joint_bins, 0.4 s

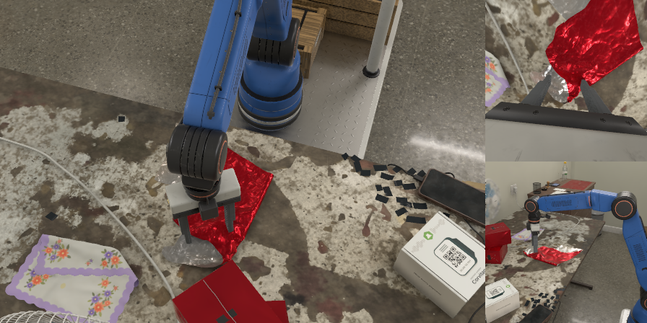R joints -5 21 81 1 78 150, 1003 -2 783, 0 2 -100, -58 82 2, 76. Camera 1545 244 1914, -53 -17 -83, -30 95 0

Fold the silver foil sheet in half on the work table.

128 128 131 128 125 128 151
